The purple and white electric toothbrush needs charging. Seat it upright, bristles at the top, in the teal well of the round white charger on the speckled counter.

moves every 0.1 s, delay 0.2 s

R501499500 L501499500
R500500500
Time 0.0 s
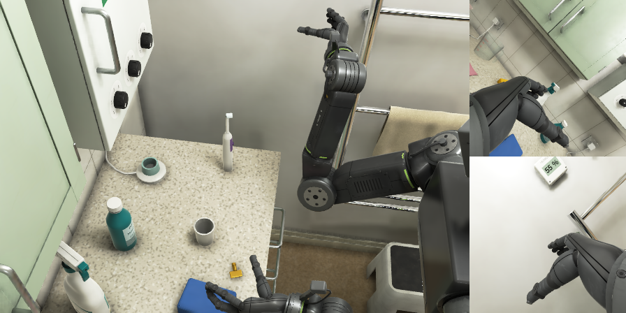C549 R547681514434507575575497566081t513490603i518589604m503590605r489590602l476588586e551752445 L499720369442496582582498558081t513510603i518411604m503411605r489410602l476412586e572782311

R494504499501497499500e505509502
R483513498503494497500e514521506
R469525496505488495500e527536511
R456541493505483492500e541549516
R445559488504477489500e556557519
R440579482501471485500e571560522
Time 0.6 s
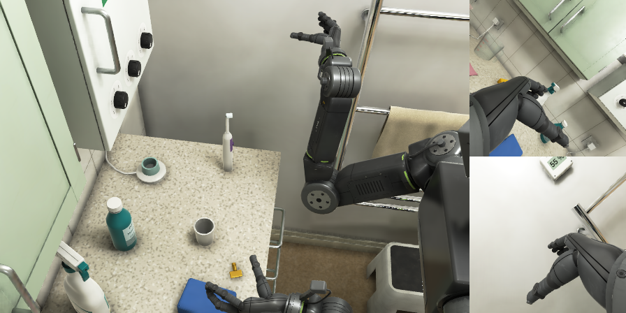C549 R539687513428507569568492573081t513490603i518589604m503590605r489590602l476588586e557760447 L499720369442496582582498558081t513510603i518411604m503411605r489410602l476412586e572782312

R441598474496467482500e584558523
R449615467491466480500e592551523
R462625462486467478500e595540522
R478626460482470477500e592529520 L501500499
R492616461481475478500e582517518
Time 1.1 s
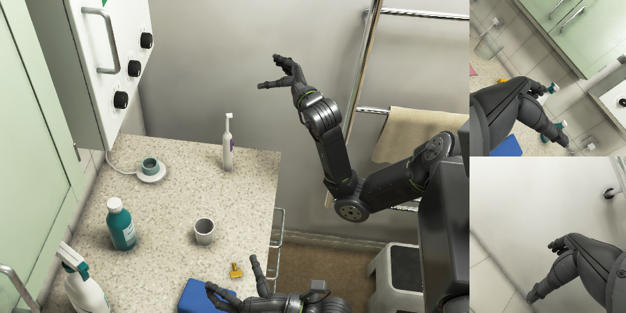C549 R518723502411526537533484593081t513490603i518589604m503590605r489590602l476588586e587781455 L499720369443496582582498557081t513510603i518411604m503411605r489410602l476412586e572782311

R503597465482480481500e567509514
R507571474486486485500e548504511
R507543483e529501507
hold
hold
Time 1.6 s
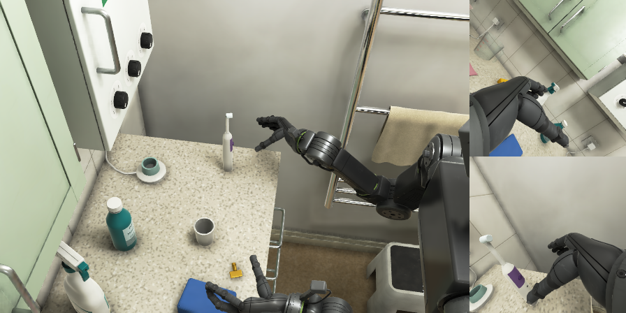C549 R517758490414550507507498600081t513490603i518589604m503590605r489590602l476588586e611786461 L499720369442496582582498557081t513510603i518411604m503411605r489410602l476412586e572782311

R502502498499499499500
R501500499
hold
Rt500501500i500499500m500499500r500499500l500499500
R495502500t500503501r500497500l500498501e493502494
R487506500i500498501l500499501e486504485
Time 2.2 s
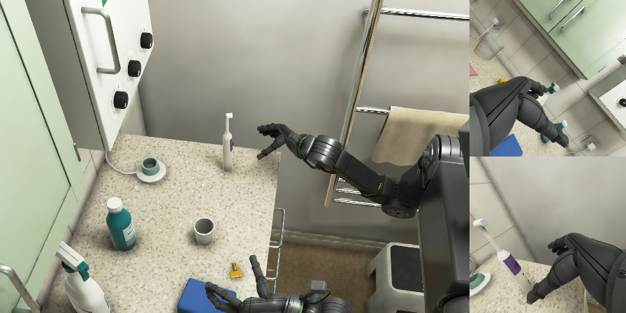C549 R517760489415552504505500600081t513490603i518589604m503590605r489590602l476588586e613786461 L499720369442496582582498558081t513510603i518411604m503411605r489410602l476412586e572782311

R475511501t500504501i500496501m500495500r500496500l500498501e476505476
R466515501t500507501i500495501m500499500r500495500l500496502e471503477
R459517501t500501500i500499500m500499500r500498500l500499501e469500483
R457519500t500503500i500496500m500495500r500496500l500499501
R461517500t500503500i500495500m500495500r500496500l500499501
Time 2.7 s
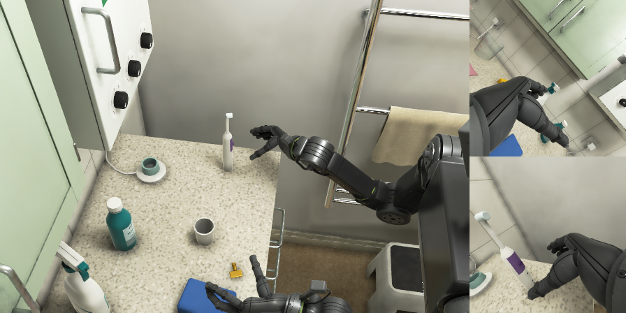C549 R510764489415552504505500600076t513496605i518583606m503587605r490584602l476584588e605787455 L499720369442496582582498558081t513510603i518411604m503411605r489410602l476412586e572782311

R469514500m500495500r500496500l500498501
R480509500500500500500t500501500i500501500m500499500l500496502
R489504500t500506500i500498500m500498500
Rt500501500i500499500m500498500l500499501
Rt500503500i500497500r500495500l500496502
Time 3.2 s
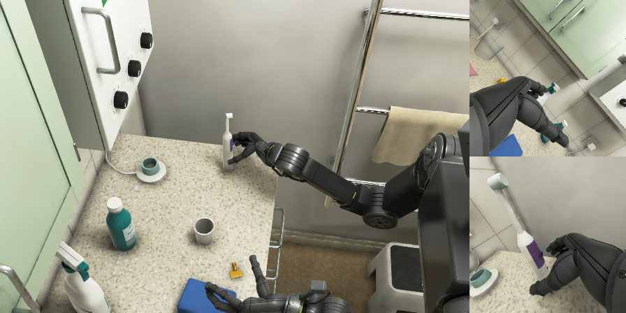C549 R497770489415552504505500600069t513499605i518580606m503581605r490579602l476581589e597786453 L499720369442496582582498558081t513510603i518411604m503411605r489410602l476412586e572782311

Rt500499500i500501500r500499500l500499501
Rt500503500i500496500m500495500r500495500l500495501
Rr500495500l500495501
Ri500496500m500495500l500495500
Rt500503500i500496500m500495500r500495500l500498499
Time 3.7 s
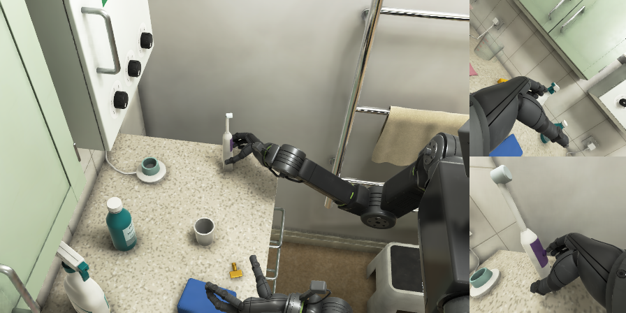C549 R496770489415552504505500600061t513503605i518576606m503577605r490575602l477574592e597785453 L499720369442496582582498558081t513510603i518411604m503411605r489410602l476412586e572782311

Ri500496500m500495500r500495500
Rt500503500i500496500m500495500r500495500
Rt500503500i500496500m500495500r500495500l499498499
Rt500503500i500495500m500495500r500495500l500495500
Rt500503500i500495500m500495500r500495500l500494500
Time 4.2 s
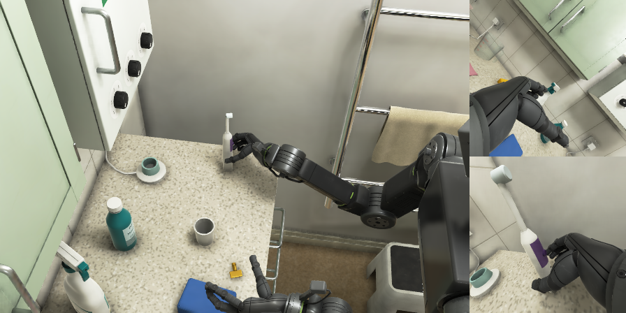C549 R496770489415552504505500600050t513507605i517570606m504569605r490567602l477570592e597785453 L499720369442496582582498558081t513510603i518411604m503411605r489410602l476412586e572782311

Rt500503500i500495500m500495500r500495500l500494500
Rt500504500i500494500m500495500r500495500l500494500
Rt500505500i500494500m500495500r500495500l500495500
Rt500505500i500494500m500495500r500495500l500495500
Rt500506500i500494500m500495500r500495500l500495500
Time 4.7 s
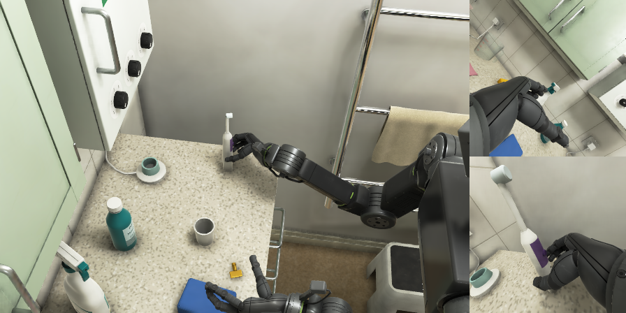C549 R496770489415552504505500600037t513512605i517562606m504561605r490559602l477561592e597785453 L499720369442496582582498558081t513510603i518411604m503411605r489410602l476412586e572782311

Rt500506500i500494500m500495500r500495500l500495500
Rt500506500i500494500m500495500r500495500l500495500
Rt500501500i500499500m500495500r500495500l500495500
Rm500495500r500495500l500495500
Rt500508498i500495498m500499499
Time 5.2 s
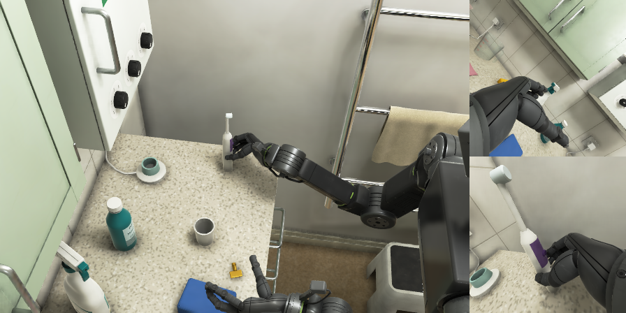C549 R496770489415552504505500600024t513518605i518555606m504554606r490551602l477552592e597785453 L499720369442496582582498558081t513510603i518411604m503411605r489410602l476412586e572782311

Rt501514497i500492498m500499499
Rt501519495i500490497m500498498
Rt501517496m500496498
Rr500497499
hold
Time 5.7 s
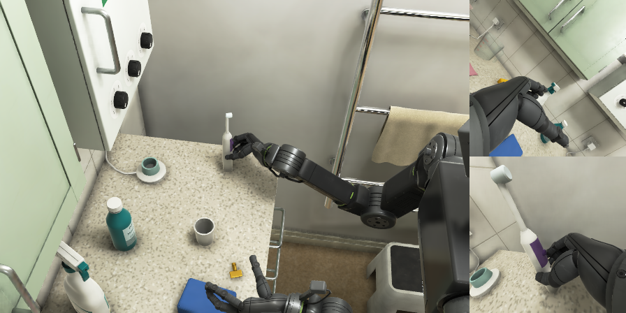C549 R496770489415553504505500600022t513519605i518555606m503554605r490548602l477549592e597785453 L499720369442496582582498558081t513510603i518411604m503411605r489410602l476412586e572782311

hold
hold
hold
R502499500
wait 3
R499491499
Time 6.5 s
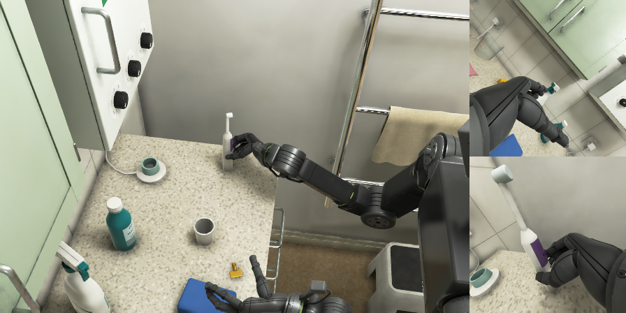C549 R496770489415553504505500600022t513519605i518554606m503553605r489547602l477549592e597785453 L499720369442496582582498558081t513510603i518411604m503411605r489410602l476412586e572782311

R497483499
R491469499
R484459498
R472454497
R460456497
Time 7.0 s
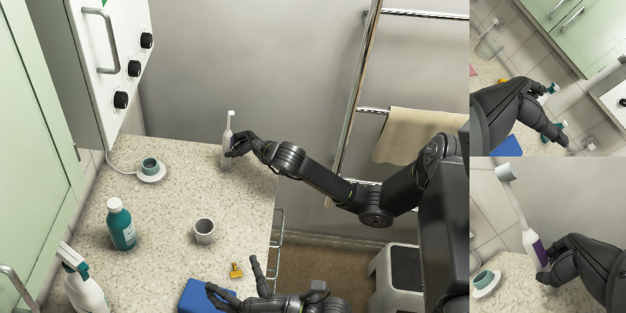C549 R494765489415553504505500600022t513519605i518554606m503553605r489546602l477549592e592784454 L499720369442496582582498558081t513510603i518411604m503411605r489410602l476412586e572782311

R449467496
R441477495500499499500
R436487494
R434493495
R433497494
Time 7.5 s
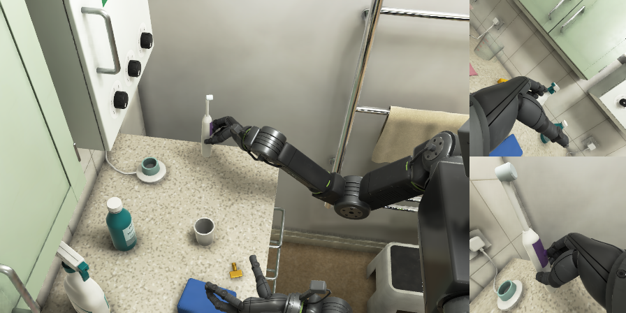C549 R475752487416553504505500600022t513519605i518554606m503553605r489546602l477549592e572773454 L499720369442496582582498558081t513510603i518411604m503411605r489410602l476412586e572782311

R434499494
R437502494
R442506495
R456511495
R471514496
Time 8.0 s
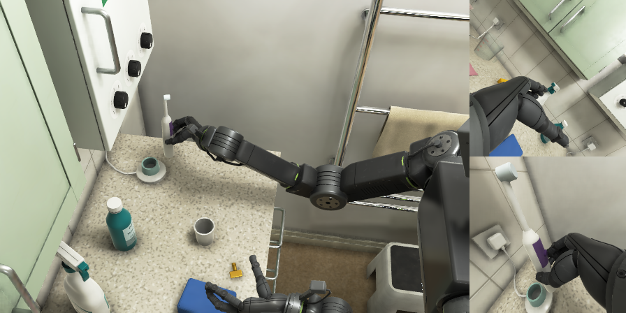C549 R452752486416554504505500600022t513519605i518554606m503553605r489546602l477549592e556757451 L499720369442496582582498558081t513510603i518411604m503411605r489410602l476412586e572782311

R486512498
L502499500
hold
R501501499
hold
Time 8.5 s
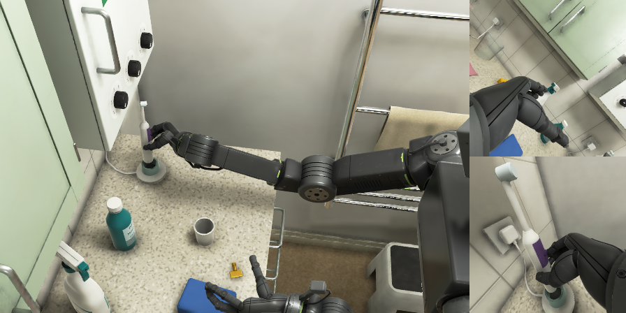C549 R442756485416553504505500600022t513519605i518554606m503553605r489546602l477549592e551750450 L499720369442496582582498558081t513510603i518411604m503411605r489410602l476412586e572782311

hold
hold
R500505500500500497500t502516496i499489497r500499500
R499511500499500494500
R499517500499500494500
R499519499
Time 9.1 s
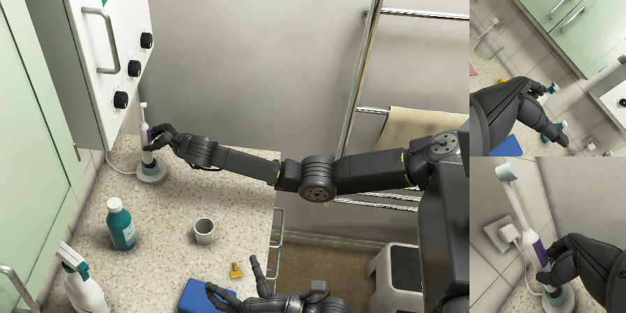C549 R442757484416554504504500600022t513520605i518554606m503553605r489546602l477549592e551749449 L499720369442496582582498558081t513510603i518411604m503411605r489410602l476412586e572782311

R500519499
R501516499
R501511500
hold
hold
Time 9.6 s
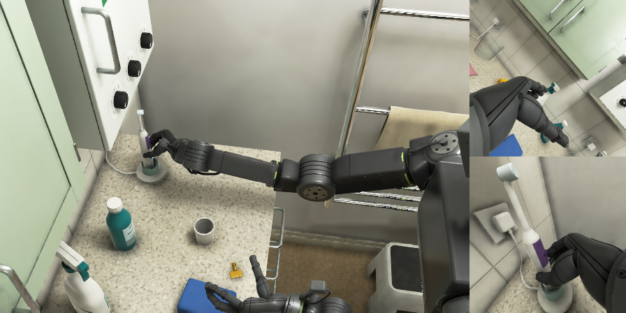C549 R441764484419558503505501600022t513520605i518554606m503553605r489546602l477549592e550749449 L499720369442496582582498558081t513510603i518411604m503411605r489410602l476412586e572782311

hold
hold
Rt501512497i499491497m500497499r500500499
Rt500504500i500497500m500499500r500500499
Rt500499500i500501500m500501500r500501500l500501500
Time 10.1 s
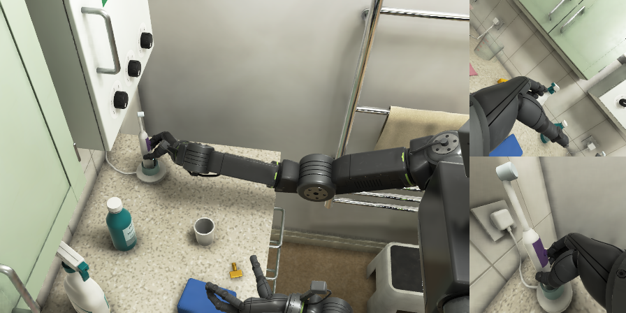C549 R441765484419558503504501600022t513519605i518554606m503553605r489546602l477549592e550748449 L499720369442496582582498558081t513510603i518411604m503411605r489410602l476412586e572782311

Rt500499500i500501500m500502500r500502501l500502500
Rt500499500i500502500m500502500r500503501l500503500
Rt500498500i500502500m500503500r500503500l500503500
Rt500495499i500507499m500506500r500507500l500507500
R502499499t500491499i500511499m500511500r500517500l500516500
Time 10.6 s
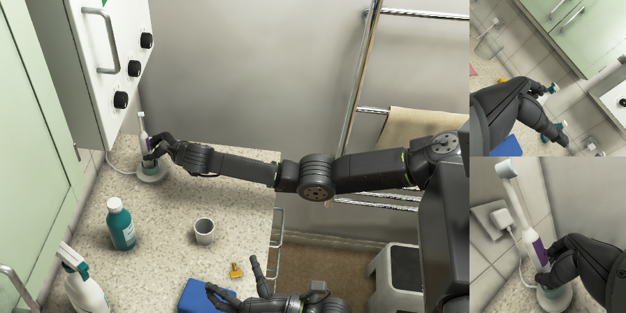C549 R441765484419558503504501600027t513517605i518557606m503556605r489548602l477551592e550748449 L499720369442496582582498558081t513510603i518411604m503411605r489410602l476412586e572782311

Rt500494500m500510500
Rt499498500l500511500
Rr500506500
hold
R503498500t500499500i500502500m500502500r500504500l500502500
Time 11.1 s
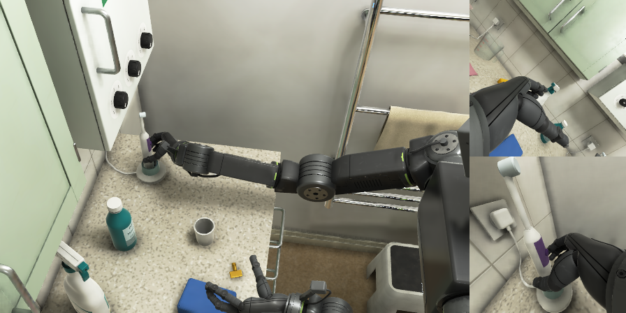C549 R441765484419558503504501600045t513510604i518568605m503568605r489566602l477569592e550749449 L499720369442496582582498558081t513510603i518411604m503411605r489410602l476412586e572782311

R509498500t500498500i500503500m500503500r500504500l500503500
R518496499i500502500r500502500
R530492499t500495500i500504500m500504500r500504500l500504500
R541487498t500498500i500502500m500502500r500502500l500502500e527539505
R546479498t500494500i500506500m500506500r500506500l501503499
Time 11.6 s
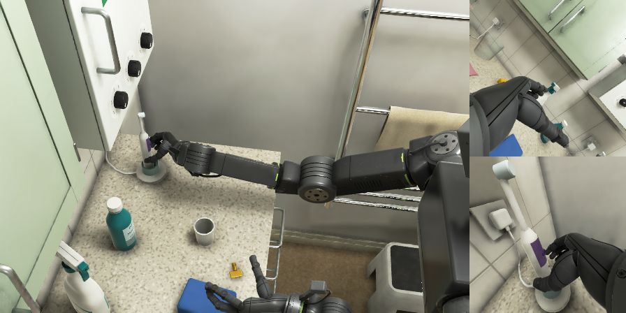C549 R445764484419558503504501600051t512508604i518571605m503571605r489571602l477574592e553754449 L499720369442496582582498557081t513510603i518411604m503411605r489410602l476412586e572782311

R547473497t500498500i500502500m500502500r500502500l500501500
R539472498t500494500i500505500m500505500r500505500l500505498
R530476498
R519484499m500503500
hold
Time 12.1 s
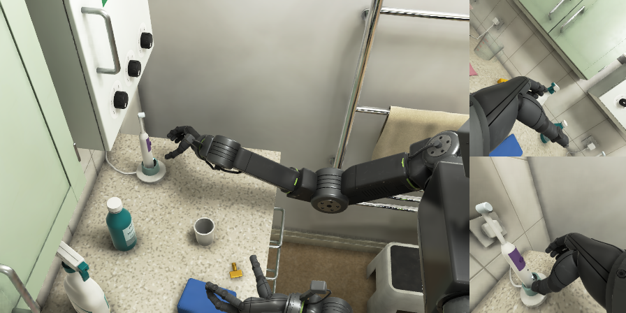C549 R459757484419558503504501600062t512502604i518577605m503576605r489577602l477578591e562765451 L499720369442496582582498557081t513510603i518411604m503411605r489410602l476412586e572782311

hold
hold
hold
hold
hold
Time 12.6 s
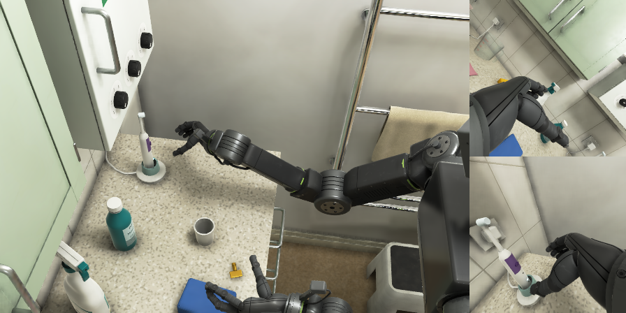C549 R462754483419558503504501600066t512500604i518578605m503578605r489578602l477578591e563766451 L499720369442496582582498558081t513510603i518411604m503411605r489410602l476412586e572782311

hold
hold
hold
hold
hold
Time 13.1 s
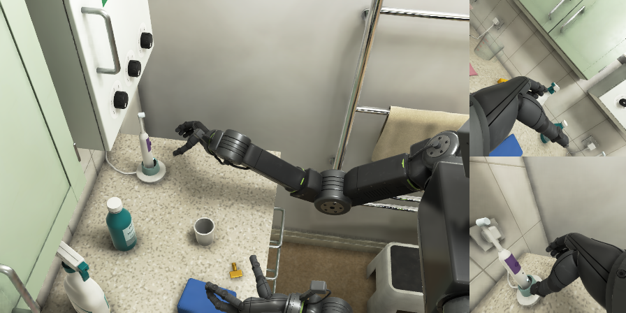C549 R462754484419558503504501600066t512500604i518578605m503578605r489578602l477578591e563766451 L499720369442496582582498558081t513510603i518411604m503411605r489410602l476412586e572782311

hold
hold
hold
hold
hold
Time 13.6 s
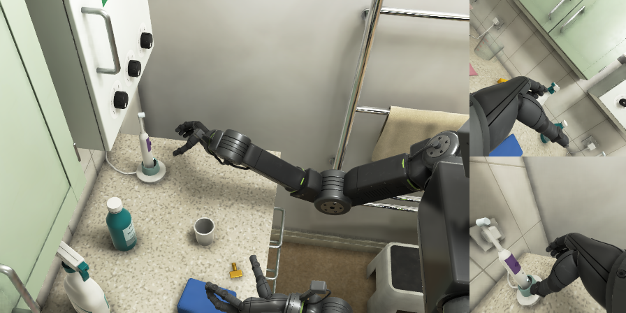C549 R462754484419558503504501600066t512500604i518578605m503578605r489578602l477578591e563766451 L499720369442496582582498558081t513510603i518411604m503411605r489410602l476412586e572782311

hold
hold
hold
hold
hold
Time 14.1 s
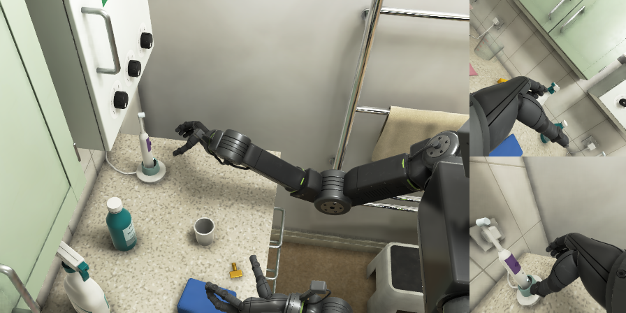C549 R462754484419558503504501600066t512500604i518578605m503578605r489578602l477578591e563766451 L499720369442496582582498558081t513510603i518411604m503411605r489410602l476412586e572782311

done
